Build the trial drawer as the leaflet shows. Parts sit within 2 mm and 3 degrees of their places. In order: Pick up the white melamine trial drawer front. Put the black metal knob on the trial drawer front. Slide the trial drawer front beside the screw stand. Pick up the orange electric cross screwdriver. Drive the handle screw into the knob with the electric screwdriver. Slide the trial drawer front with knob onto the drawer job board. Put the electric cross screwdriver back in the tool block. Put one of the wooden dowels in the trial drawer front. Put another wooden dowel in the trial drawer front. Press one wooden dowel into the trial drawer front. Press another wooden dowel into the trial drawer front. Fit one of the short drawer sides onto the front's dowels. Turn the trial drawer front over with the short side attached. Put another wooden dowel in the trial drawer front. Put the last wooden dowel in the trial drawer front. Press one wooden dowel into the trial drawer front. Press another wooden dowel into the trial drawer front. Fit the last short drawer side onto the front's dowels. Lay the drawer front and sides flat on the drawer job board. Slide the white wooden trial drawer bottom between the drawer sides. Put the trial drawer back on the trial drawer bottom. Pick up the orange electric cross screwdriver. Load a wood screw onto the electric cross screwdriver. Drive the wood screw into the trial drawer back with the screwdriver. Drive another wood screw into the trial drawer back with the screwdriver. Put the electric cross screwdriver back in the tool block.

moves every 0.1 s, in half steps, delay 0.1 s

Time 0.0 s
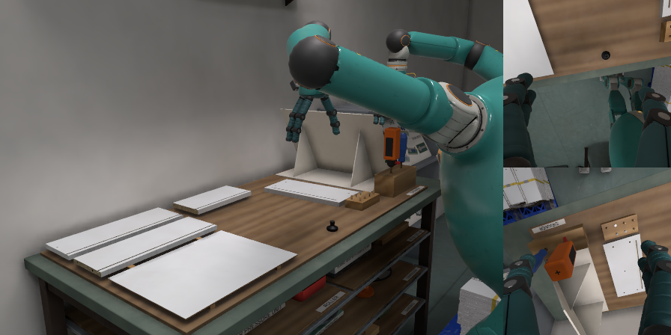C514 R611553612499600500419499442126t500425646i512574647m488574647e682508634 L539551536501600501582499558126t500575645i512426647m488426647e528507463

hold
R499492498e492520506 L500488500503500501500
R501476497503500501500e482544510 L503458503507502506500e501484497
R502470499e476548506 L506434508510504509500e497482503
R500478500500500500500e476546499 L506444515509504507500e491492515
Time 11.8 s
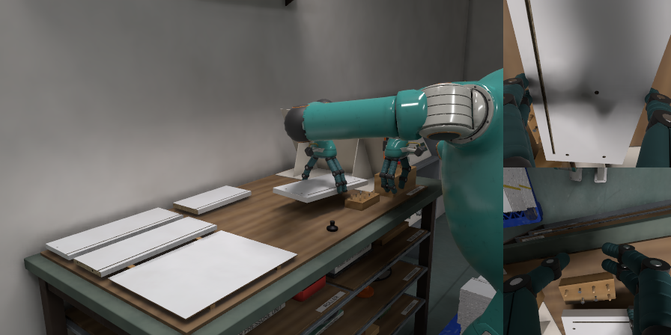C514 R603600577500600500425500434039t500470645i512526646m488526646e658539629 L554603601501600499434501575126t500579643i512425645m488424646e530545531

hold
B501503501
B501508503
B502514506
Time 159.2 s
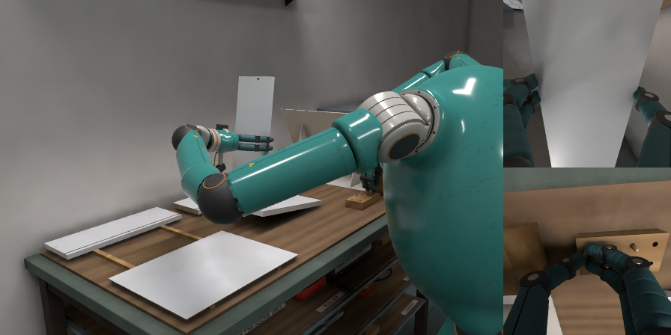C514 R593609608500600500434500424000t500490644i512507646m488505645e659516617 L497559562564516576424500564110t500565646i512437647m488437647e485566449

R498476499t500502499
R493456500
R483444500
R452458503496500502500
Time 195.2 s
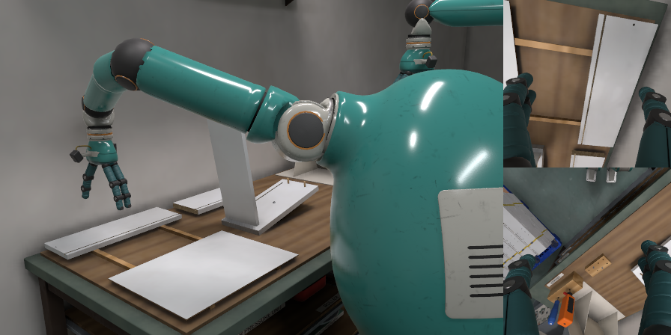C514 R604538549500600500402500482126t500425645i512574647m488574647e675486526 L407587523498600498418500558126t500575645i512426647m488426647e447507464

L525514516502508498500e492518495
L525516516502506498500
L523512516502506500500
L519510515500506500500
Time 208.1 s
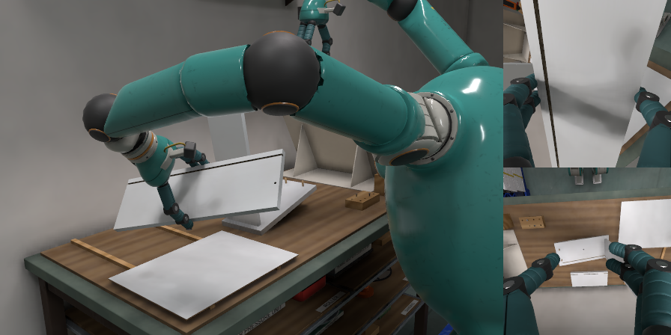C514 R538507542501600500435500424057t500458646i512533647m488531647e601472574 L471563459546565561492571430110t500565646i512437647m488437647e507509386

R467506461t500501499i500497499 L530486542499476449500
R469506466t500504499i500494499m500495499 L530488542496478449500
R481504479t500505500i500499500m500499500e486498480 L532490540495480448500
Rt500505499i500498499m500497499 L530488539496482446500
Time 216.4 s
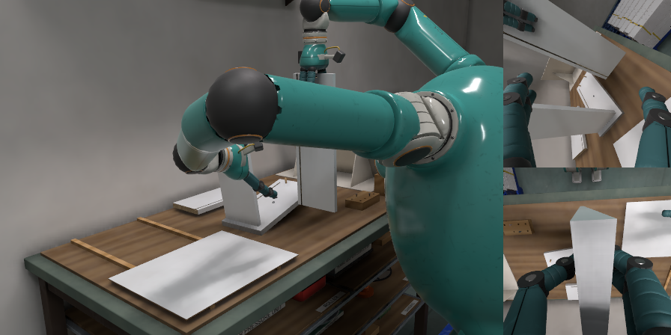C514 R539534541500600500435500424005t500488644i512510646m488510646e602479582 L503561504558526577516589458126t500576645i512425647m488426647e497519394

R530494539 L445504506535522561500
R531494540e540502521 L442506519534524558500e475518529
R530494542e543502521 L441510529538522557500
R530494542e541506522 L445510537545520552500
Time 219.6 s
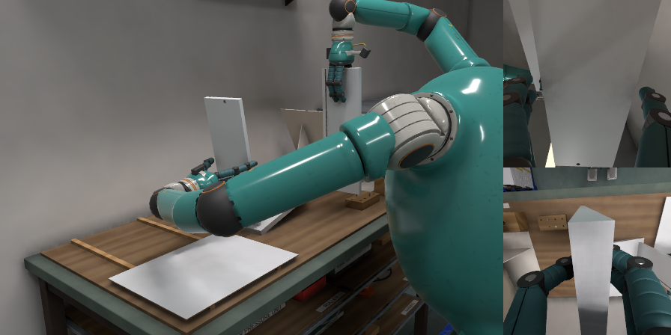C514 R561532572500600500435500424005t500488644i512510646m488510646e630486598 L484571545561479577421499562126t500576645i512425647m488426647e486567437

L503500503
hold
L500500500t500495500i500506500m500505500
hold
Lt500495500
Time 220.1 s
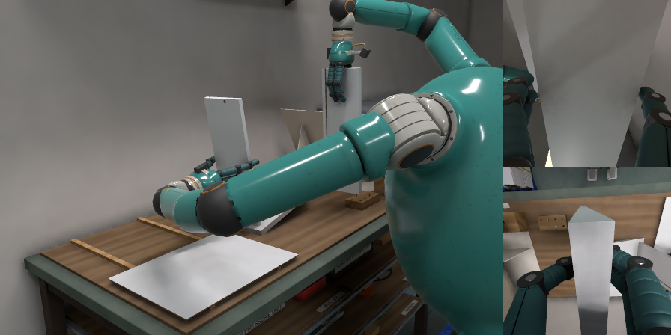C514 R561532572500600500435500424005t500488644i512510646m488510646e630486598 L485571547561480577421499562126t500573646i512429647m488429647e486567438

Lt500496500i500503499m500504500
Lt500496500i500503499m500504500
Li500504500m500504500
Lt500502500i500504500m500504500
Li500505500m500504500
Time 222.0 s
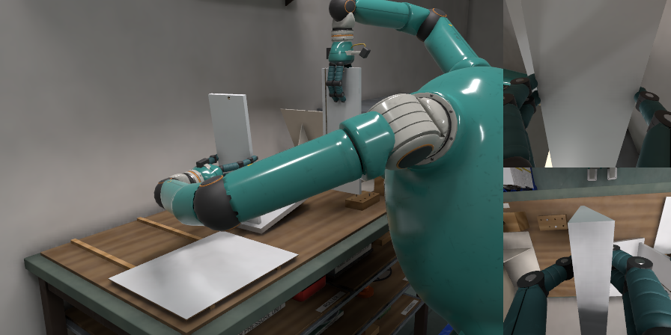C514 R561532572500600500435500424005t500488644i512510646m488510646e630485598 L487569549561485578422499562110t500565646i512438647m488438647e485565438

R495498512499500502500 L516478524488500508500
R492498522t500527485m500473484 L515478523487500510500
R488500529496500502500 L514480520489500509500
R487500534496500502500e500504503 L514480520491500508500
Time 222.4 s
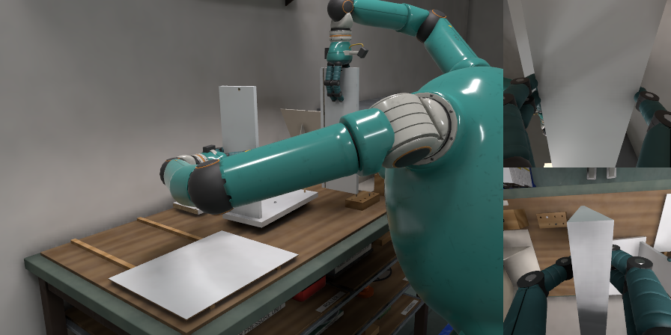C514 R559532575499600499435499424005t500488644i512510646m488510646e630486598 L490565554562497578422500562110t500565646i512438647m488438647e482558439

R486498535497500503500 L513482519491498508500
R483496535496498505500 L513482516491498508500
R482500540 L513484516492500506500
R482500543497500503500 L513482516494500508500
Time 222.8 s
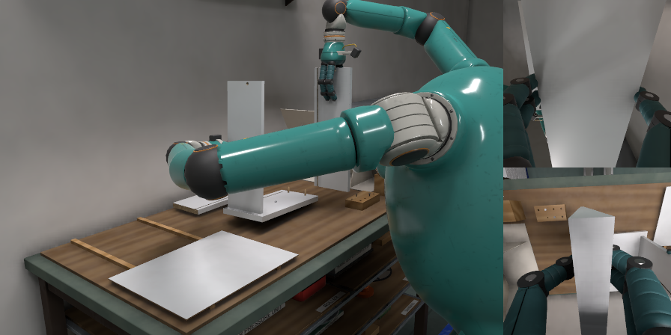C514 R556532583497600495436495423005t500488644i512510646m488510646e630488599 L493562558562506579421501562110t500565646i512438647m488438647e481552441

R482500543496500505500 L513484516494500508500
R482500543496498505500 L513484516491500508500
R481500544496498505500 L514484517491500508500
R479504546495500503500e487508502 L511486515494500508500
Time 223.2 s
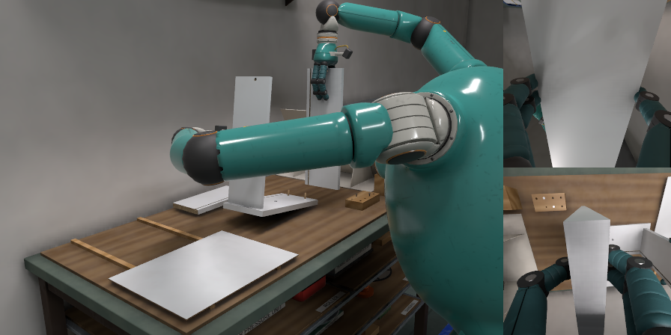C514 R552532593495600492437491423005t500488644i512510646m488510646e628491601 L496559562561515577422501562110t500565646i512438647m488438647e480546444

R481508544495500503500e486506501 L506490508
R482510543496500505500 L503494503
R482510543496500505500
R481508541496498505500
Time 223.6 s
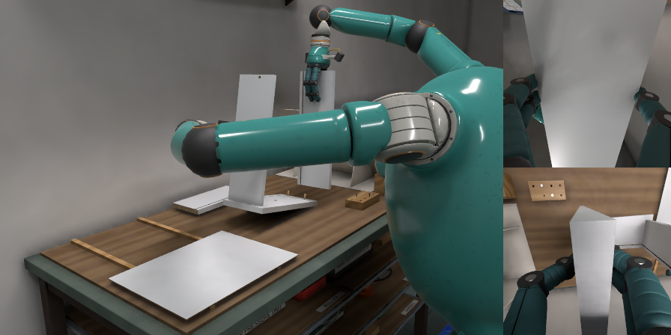C514 R547534603492599488437486424005t500488644i512510646m488510646e625493602 L498558564561518577422500562110t500565646i512438647m488438647e480543446

R482510540497498503500
R484510537497500503500
R486508535497500503500
R487506534497498503500
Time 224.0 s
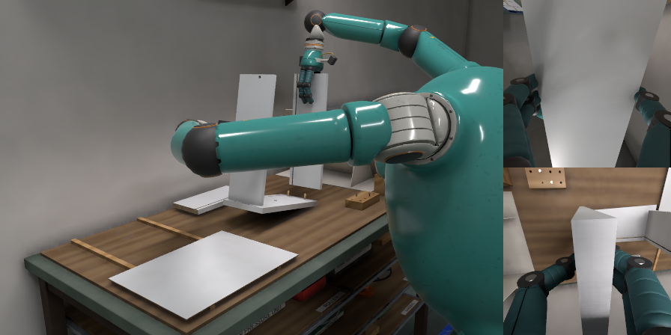C514 R543537612490598485438482424005t500488644i512510646m488510646e620496602 L498558564561518577422500562110t500565646i512438647m488438647e480543446

R487506531497500503500
R489506525497500503500
R494502513
hold
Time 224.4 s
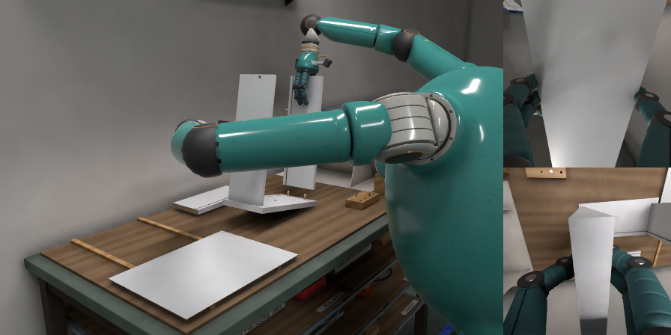C514 R540538618488598483439479424005t500488644i512510646m488510646e616499602 L498558564561518577422500562110t500565646i512438647m488438647e480543446

hold
R501498498
hold
hold
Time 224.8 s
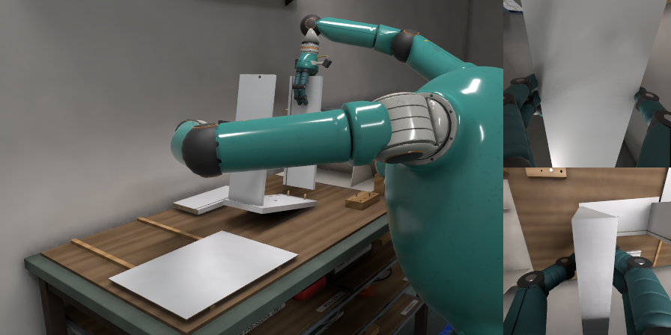C514 R540538618488598483439479424005t500488644i512510646m488510646e615499602 L498558564561518577422500562110t500565646i512438647m488438647e480543446

hold
hold
R501496498 L504496498
hold
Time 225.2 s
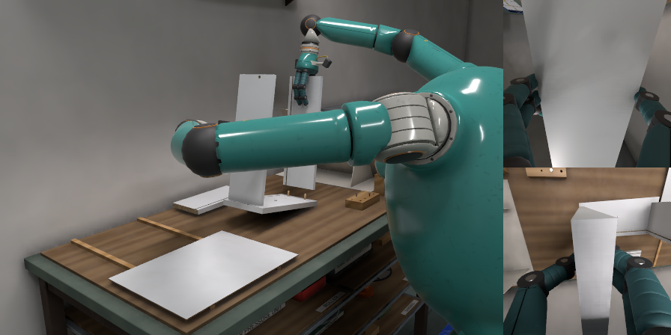C514 R540539618488598483439479424005t500488644i512510646m488510646e615499602 L498558564561518577422500562110t500565646i512438647m488438647e480543446

hold
R500498497
hold
R501498498
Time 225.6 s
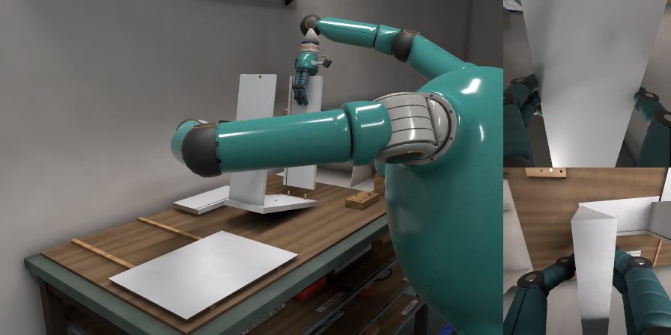C514 R540538618488598483439479424005t500488644i512510646m488510646e615499602 L498557564561518577421500562110t500565646i512438647m488438647e480543446

hold
E493492
E476469
E455443
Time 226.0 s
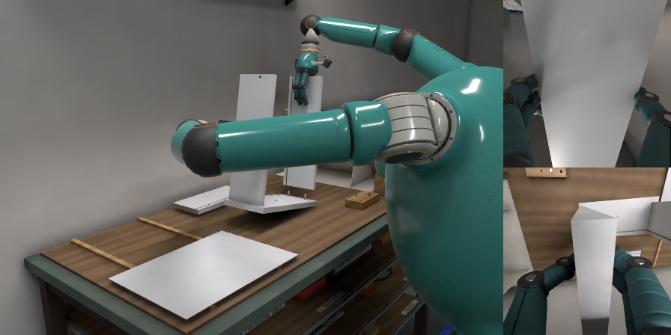C514 R540538618488598483439479424005t500488644i512510646m488510646e616499602 L498557564561518577421500562110t500565646i512438647m488438647e480543446

E443429
E449436
hold
hold
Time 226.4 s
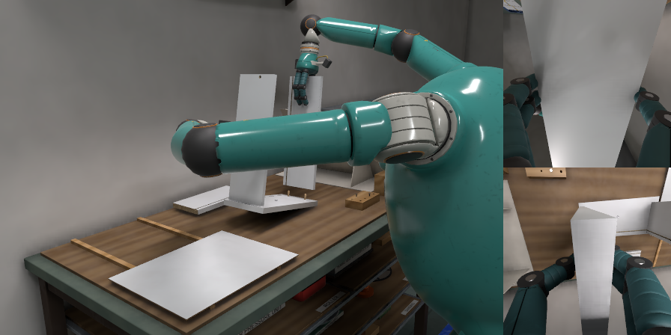C514 R540538618488598483439479424005t500488644i512510646m488510646e616499602 L498557564561518577421500562110t500565646i512438647m488438647e480543446

hold
hold
hold
hold
hold
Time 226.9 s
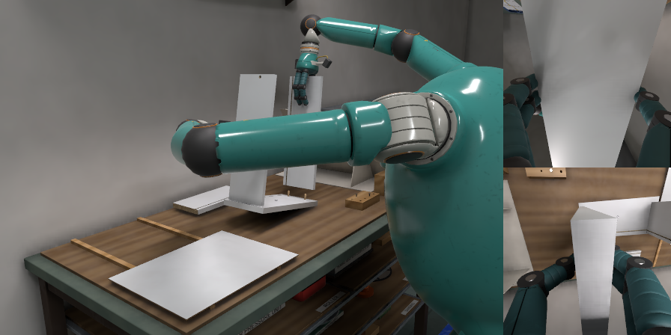C514 R540538618488598483439479424005t500488644i512510646m488510646e616499602 L498557564561518577421500562110t500565646i512438647m488438647e480543446

R501502503496498503500
R501508507495496506500t500526486i500473484
R502512510494496508500 Lt500461500m500534501
R503512508493496505500
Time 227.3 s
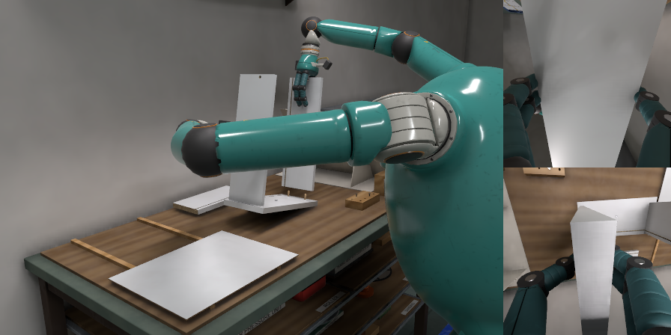C514 R540540619485597481441476423005t500487644i512510646m488510646e616500603 L498557564561518577421500562110t500565646i512438647m488438647e480543446

R502506505
R500500500499498502500
hold
hold
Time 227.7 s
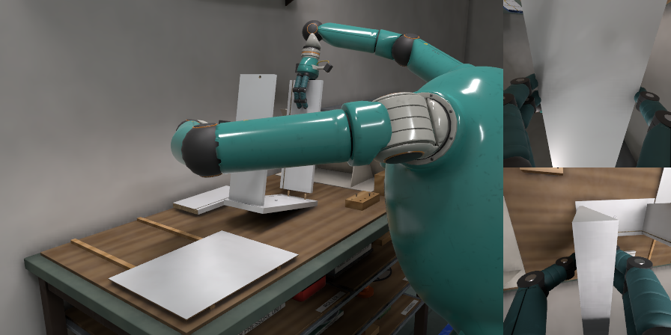C514 R540541619484596478443473422005t500487644i512510646m488510646e617502604 L498557564561518577422500562110t500565646i512438647m488438647e480543446

R501494503
R499492502
R499492502e495492496
Re497492496
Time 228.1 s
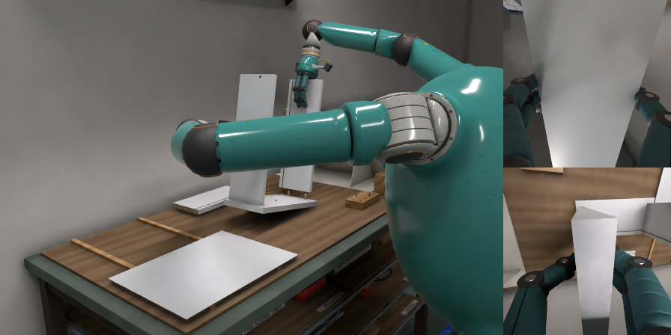C514 R540541620484596478443473422005t500487644i512510646m488510646e616502604 L498557564561518577422500562110t500565646i512438647m488438647e480543446

R501496498
hold
hold
hold
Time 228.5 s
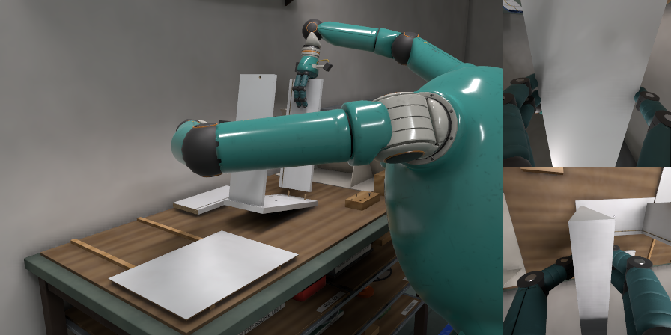C514 R540541620484596478443473422005t500487644i512510646m488510646e616501603 L498557564561518577422500562110t500565646i512438647m488438647e480543446

hold
R501500498
R501504498
R501504498
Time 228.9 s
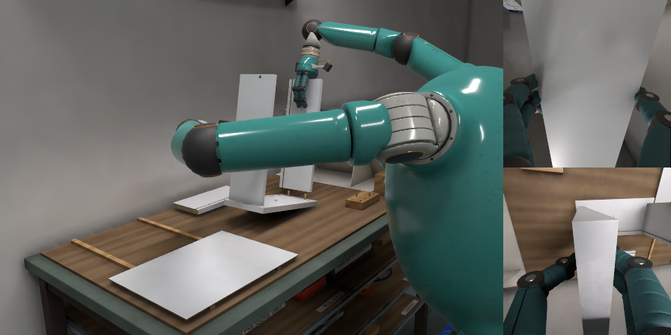C514 R540541620484596478443473422005t500487644i512510646m488510646e616501603 L498557564561518577422500562110t500565646i512438647m488438647e480543446

R501504498
R501504498
R501504498
R501504498
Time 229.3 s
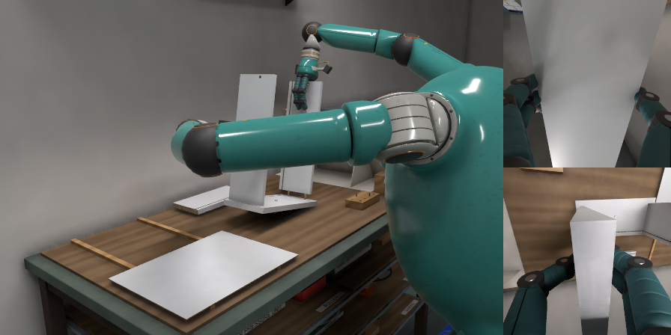C514 R540543620484596478443473422005t500487644i512510646m488510646e617502604 L498557564561518577422500562110t500565646i512438647m488438647e480543446

R501504498
R499504497
R499508497
R499510497
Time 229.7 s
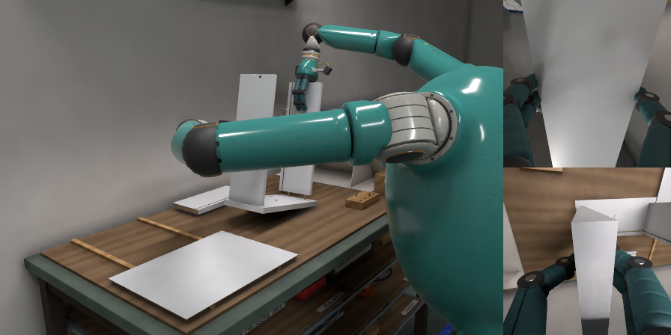C514 R539543619484596478443473422005t500487644i512510646m488510646e617502604 L498557564561518577421500562110t500565646i512438647m488438647e480543446

R500510500
R500510500
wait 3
R498512499
R499518497t500520491i500479489m500479489
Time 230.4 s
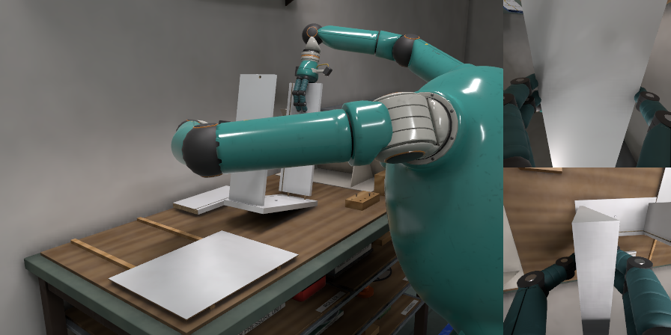C514 R539544619484596478443473422005t500487644i512510646m488510646e617503604 L498557564561518577421500562110t500565646i512438647m488438647e480543446

R499518497t500507497i500492497m500492497
Rt500499500i500501500m500501500
Rt500498500i500502500m500502500
Rt500497500i500503500m500503500
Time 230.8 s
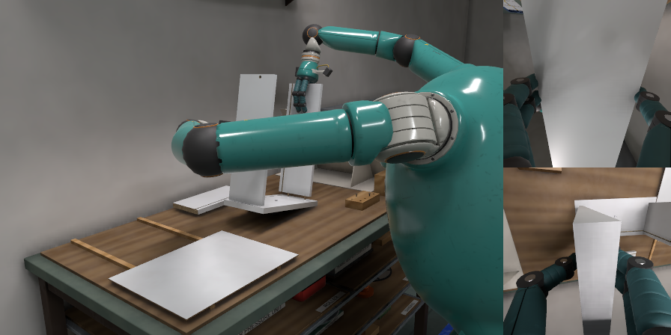C514 R539545619483596478443472423007t500486644i512511646m488511646e617503604 L498557564561518577421500562110t500565646i512438647m488438647e480543446

Rt500496500i500504500m500504500
Rt500490501i500511500m500511500
Rt500492501
Rt500495501i500507500m500507500
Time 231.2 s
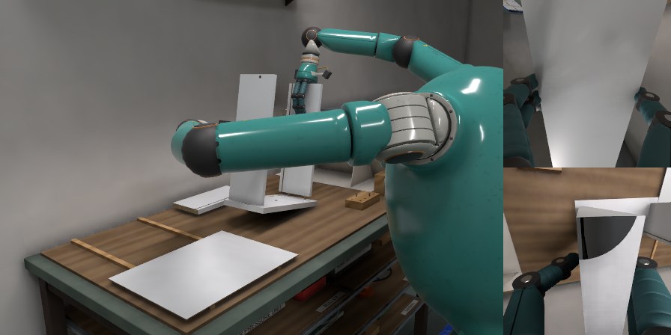C514 R539546619484596478443473423017t500482644i512516646m488516646e617504605 L498557564561518577421500562110t500565646i512438647m488438647e480543446

hold
hold
R502506496501500498500
R503512495504500497500t500499500
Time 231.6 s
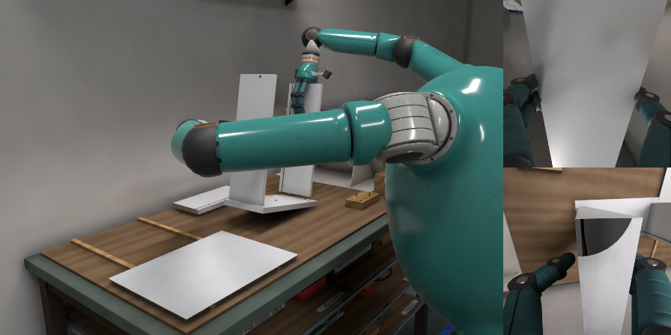C514 R539546619484596478443473422029t500476645i512523646m488522646e617504605 L498557564561518577421500562110t500565646i512438647m488438647e480543446

R503512495504502497500
R503516493504502497500
R503520493504502495500
R502524492504502495500
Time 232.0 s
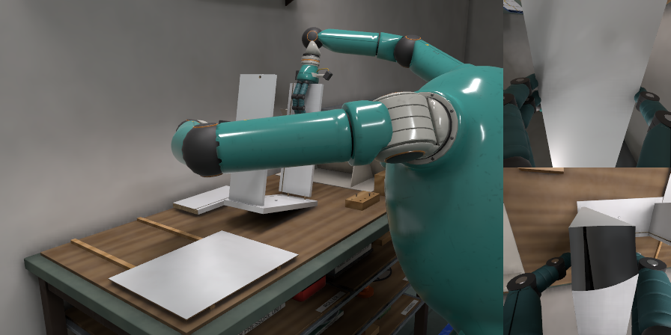C514 R540547618485597481442476422030t500476645i512523646m488522646e618503605 L498557564561518577421500562110t500565646i512438647m488438647e480543446

R502530490504500495500
R502532490503500495500
R502534492495498487500 L499496502500500500500
R502534492491496482500
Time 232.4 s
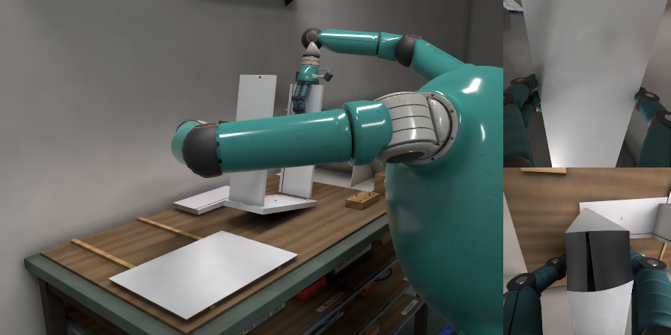C514 R541548617488598482441479422030t500476645i512523646m488522646e618503605 L498558563561518577421500562110t500565646i512438647m488438647e480543446

R498534495500498496500e497504501 L501494503
R497534496511502510500
R502532496515504516500
R500532496513504515500
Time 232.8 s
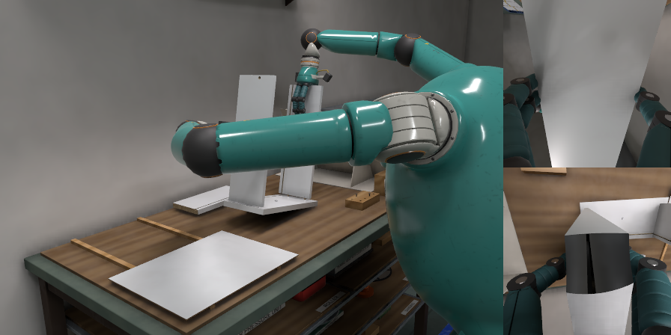C514 R540549617486598485441479422030t500476645i512523646m488522646e618502604 L498558563561518577421500562110t500565646i512438647m488438647e480543446

R499534493506502505500
R501536494498500495500
R500536496496498489500
R500538496496498489500
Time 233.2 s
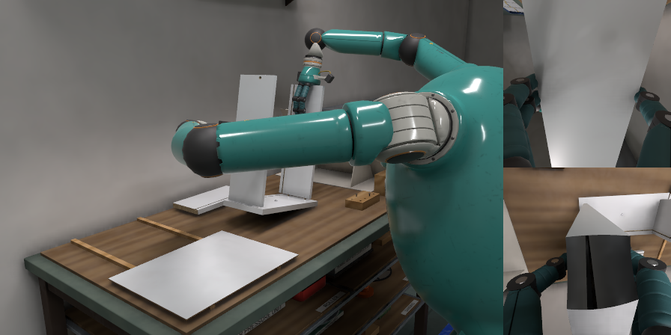C514 R540549617484598485441479422030t500476645i512523646m488522646e622502605 L498558563561518577422499562110t500565646i512438647m488438647e480543446

hold
hold
hold
R500536496494498488500
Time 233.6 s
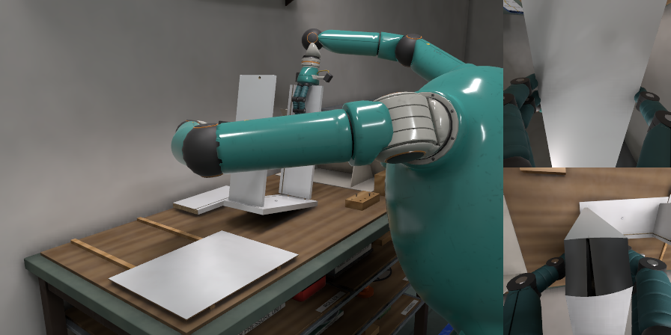C514 R540549617487598484441479422030t500476645i512523646m488522646e619503605 L498558563561518577422500562110t500565646i512438647m488438647e480543446

R501536494489496481500
R498536495499498493500
R497536496511502510500
R499536497515504516500
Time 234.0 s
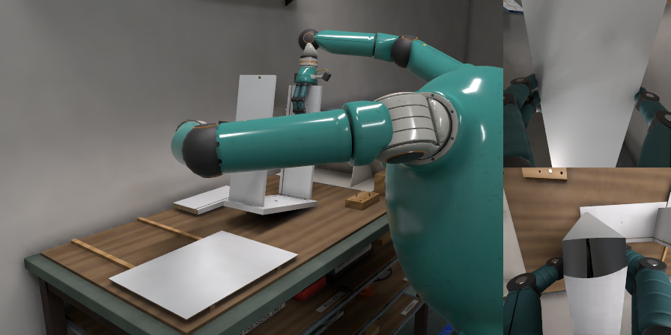C514 R540549617489598482441479422030t500476645i512523646m488522646e616503604 L498558563561518577421500562110t500565646i512438647m488438647e480543446

R500536496514504513500
R499534493503500499500e510504502
R499536493492498485500e473506496
R498534495487496481500
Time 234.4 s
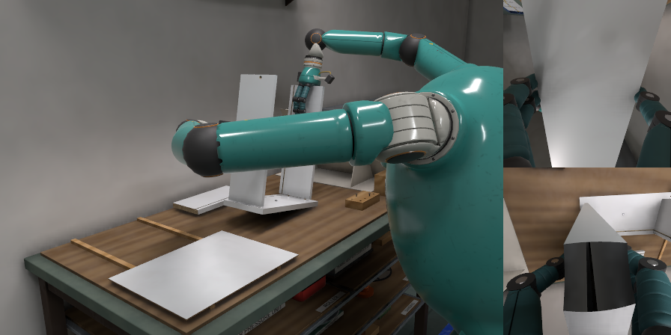C514 R540549617485598485441479422030t500476645i512523646m488522646e622502605 L498558563561518577422500562110t500565646i512438647m488438647e480543446

R500534496489496481500
R499534497500498496500
R496534498511502510500
R497534496515504514500
